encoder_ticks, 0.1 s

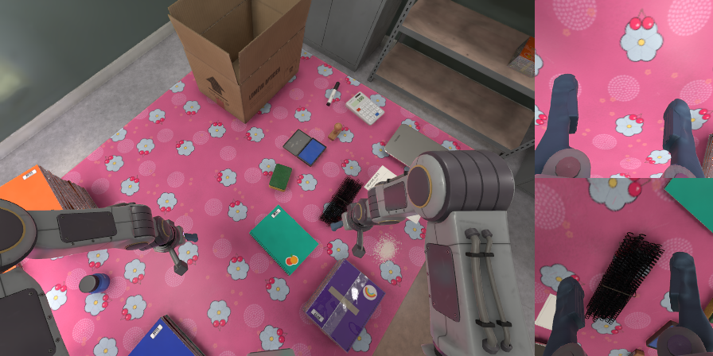R joints 110 4 -6 109 -4 -1 -6, 324 -260 563, 0 0 -100, 0 100 0, 72. L joints 112 23 18 114 25 1 -1, 318 236 587, 0 0 -100, -22 97 0, 72. Torso joints 647. Base. Camera 216 -5 1296, 36 -3 -93, -9 -100 0
3298,2093,1983,3288,2002,2037,1984,72,3327,2310,2253,3348,2333,2062,2037,72,647,0,0,2048

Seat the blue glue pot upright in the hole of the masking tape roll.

3297,2092,1984,3287,2003,2038,1985,72,3361,2428,2156,3363,2306,2080,1951,72,647,0,0,2048
